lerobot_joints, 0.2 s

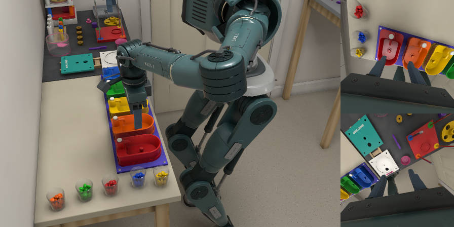R joints 106 84 -100 120 -86 94 -127, 354 -378 209, 0 0 -100, -30 -95 0, 60. L joints 100 61 -112 126 86 -76 66, 363 235 126, 1 -1 -100, 2 -100 1, 58. Torso joints 409. Base. Camera 456 1056 801, -18 -76 -63, -97 23 0
{"right_j1.pos": 106.2, "right_j2.pos": 84.3, "right_j3.pos": -100.4, "right_j4.pos": 119.9, "right_j5.pos": -85.9, "right_j6.pos": 94.1, "right_j7.pos": -127.0, "right_grip.pos": 54, "left_j1.pos": 99.7, "left_j2.pos": 60.9, "left_j3.pos": -111.6, "left_j4.pos": 125.7, "left_j5.pos": 85.6, "left_j6.pos": -76.0, "left_j7.pos": 65.6, "left_grip.pos": 53, "t1.pos": 408.6, "forward.pos": 0.0, "left.pos": 0.0, "turn_left.pos": 0.0}

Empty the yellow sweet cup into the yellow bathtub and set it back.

{"right_j1.pos": 106.1, "right_j2.pos": 84.3, "right_j3.pos": -100.4, "right_j4.pos": 119.9, "right_j5.pos": -85.9, "right_j6.pos": 94.2, "right_j7.pos": -126.9, "right_grip.pos": 54, "left_j1.pos": 100.2, "left_j2.pos": 69.4, "left_j3.pos": -112.4, "left_j4.pos": 128.5, "left_j5.pos": 83.0, "left_j6.pos": -76.2, "left_j7.pos": 51.4, "left_grip.pos": 53, "t1.pos": 408.5, "forward.pos": 0.1, "left.pos": -0.1, "turn_left.pos": 0.0}
